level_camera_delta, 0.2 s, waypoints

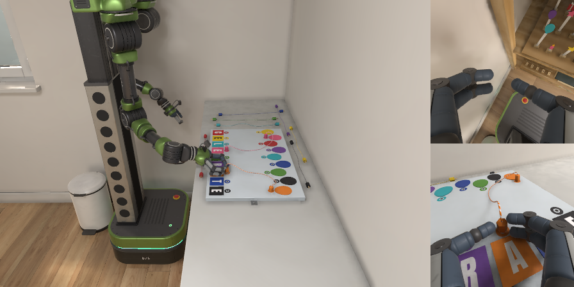R 30 729 1065, 88 34 -34, -35 -3 -93, 17, tips 0 -19 129, 12 14 130, -12 17 130. L -236 846 1789, 47 78 41, 38 25 -89, 25, tips 0 22 129, 12 -20 130, -12 -21 130. Base. Camera 1629, -1 50 87, 100 3 0

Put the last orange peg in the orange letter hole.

R504479505501499510508t500497500i500506500m500503500 L500500500499501500501t500500500m500500500 B500501500
